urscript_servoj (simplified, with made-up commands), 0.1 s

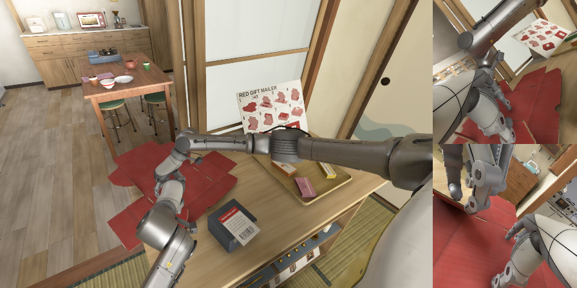R joints 63 13 -58 60 83 -58 -43, 691 93 17, 1 1 -100, 2 100 1, 55, tips 11 2 134, 16 99 135, 7 47 76, -11 44 68. L joints 16 36 -44 120 6 -42 34, 582 82 80, 39 -29 -87, -71 51 -48, 24, tips 15 -23 122, 17 -79 124, 6 -47 81, -11 -44 72. Torso joints 705. Base. Camera 130 242 667, 66 -44 -60, -54 -84 1
right: servoj([1.0945, 0.2202, -1.0135, 1.0475, 1.4558, -1.0203, -0.7538])
right: rq_move(120)
right: set_thumb([0.011, 0.002, 0.134])
right: set_index([0.016, 0.099, 0.135])
right: set_middle([0.007, 0.047, 0.076])
right: set_ring([-0.011, 0.044, 0.068])
left: servoj([0.2784, 0.6331, -0.7727, 2.0976, 0.1129, -0.7249, 0.5865])
left: rq_move(196)
left: set_thumb([0.015, -0.023, 0.122])
left: set_index([0.017, -0.079, 0.124])
left: set_middle([0.006, -0.047, 0.081])
left: set_ring([-0.011, -0.044, 0.072])
set_torso([0.705])
set_base([0.000, 0.000, 0.0000])

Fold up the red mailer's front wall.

right: servoj([1.0844, 0.2149, -1.0152, 1.0325, 1.4571, -1.0119, -0.7667])
right: rq_move(119)
right: set_thumb([0.011, 0.002, 0.135])
right: set_index([0.016, 0.099, 0.136])
right: set_middle([0.007, 0.047, 0.077])
right: set_ring([-0.011, 0.043, 0.069])
left: servoj([0.3333, 0.7923, -0.7986, 2.2250, 0.2770, -0.8362, 0.5945])
left: rq_move(192)
left: set_thumb([0.015, -0.021, 0.122])
left: set_ring([-0.010, -0.043, 0.071])
set_base([0.000, 0.000, 0.0004])
